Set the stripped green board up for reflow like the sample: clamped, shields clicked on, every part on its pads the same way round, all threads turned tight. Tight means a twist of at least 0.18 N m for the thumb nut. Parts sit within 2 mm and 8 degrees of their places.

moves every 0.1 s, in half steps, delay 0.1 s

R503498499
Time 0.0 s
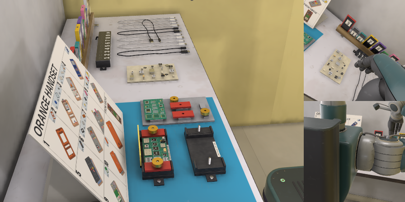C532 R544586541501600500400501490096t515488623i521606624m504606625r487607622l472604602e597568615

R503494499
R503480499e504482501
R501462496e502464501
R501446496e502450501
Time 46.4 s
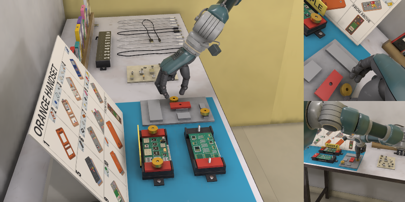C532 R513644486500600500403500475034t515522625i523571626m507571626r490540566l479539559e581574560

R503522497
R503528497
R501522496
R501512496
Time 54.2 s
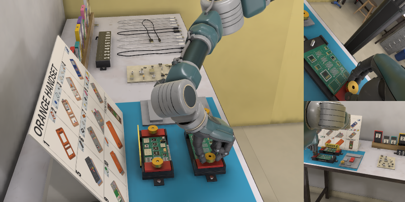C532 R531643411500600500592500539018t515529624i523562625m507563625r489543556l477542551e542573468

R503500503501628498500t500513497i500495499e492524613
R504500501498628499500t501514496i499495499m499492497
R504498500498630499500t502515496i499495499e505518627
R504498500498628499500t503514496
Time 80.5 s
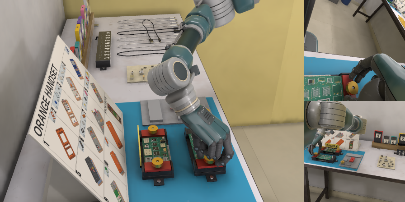C532 R531643411500600499593500462032t515523624i523570626m506570625r490540566l479539560e541578492

R501500498502370501500t500511500i501488500m500489500e510472377
R500500500502398501500t500511500i500492500m500489500
R500498500503446503500t500504499i499498499m500499499l500500499
Rt500507497i499498498m500499497r500501498l500500498
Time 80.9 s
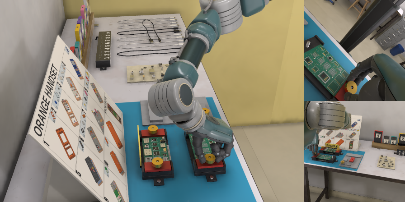C532 R531643411501600499593499537019t516529625i524562626m506563626r490540566l479539560e541573469

R499500502501500503500t500513495i499495497m500496496r500500497l501500497
R501500503500530500500t499510497i499496499m500496498r500500497
R504500501500576500500t499508498m500496499r500500497l501501497
R504498501500612500500t500508498m500495499r500500497e491522598
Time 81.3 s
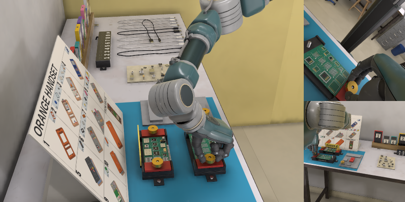C532 R531643411500600500596500527018t515530624i523562625m506564624r490540563l479539557e542573469

R504498501500626500500i500497499r500500497l500500498
R503498499500628500500t501509498i500496499r500500497l500500498e502518626
R503500499500630500500t502511497m499494498l500500498
R503500499497622501500t502512497i499495499m499493498r500501497l500501498
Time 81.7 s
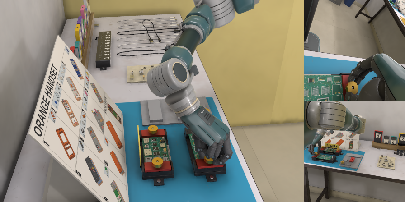C532 R531643411500600501584501445018t514530624i524562625m507564625r490540559l479540554e541577490

R503498499497608501500l500501498e513496591
R503498497497596501500t502512496m500492497
R501500496500588500500t502512497i499494498r500501499l500501499e510492549
R503500497500582500500
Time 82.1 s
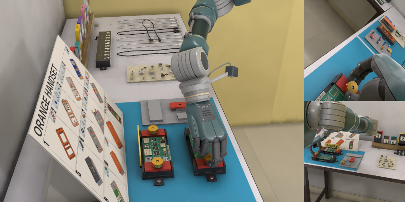C532 R532643411500600500525500403018t515530624i524562625m506564625r490541557l479541552e543577509

R503500497500578500500t501512497i499495498r499501499l500501499
R503500497500580500500t501509498i500497499m500495498r499501499e520536514
R503500497500586500500t501510497m500494498
R501500496500594500500t501512497i499496499m500493498r500501500
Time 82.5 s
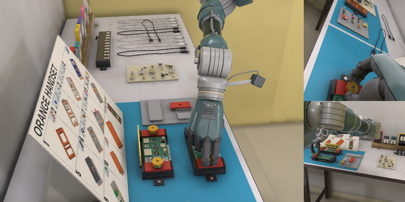C532 R532643411501600500470501404018t514530624i524561625m506564625r490542556l478542551e546580515

R501500496500606500500t502513496
R500500496500618500500i499495498m499492497r500501500
R500500496502626501500e529572410
R499500497502630501500
